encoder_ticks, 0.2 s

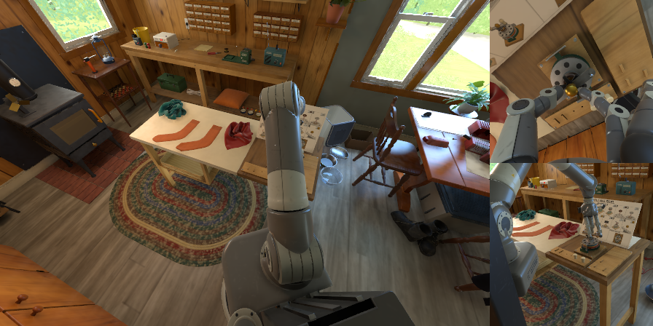R joints 8 53 -28 81 11 62 105, 641 -282 138, 0 -1 -100, -97 -26 0, 28, tips 0 -27 176, 30 123 158, 0 25 178, -30 124 157. Torso joints 866. Base. Camera 12 137 895, 59 -16 -79, -26 -97 0
2138,2651,1731,2970,2174,2749,3245,28,0,-27,176,30,123,158,0,25,178,-30,124,157,866,0,0,2048

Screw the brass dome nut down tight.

2194,2630,1820,2971,2092,2725,3005,28,0,-26,176,30,124,157,0,25,178,-30,124,157,864,0,0,2048
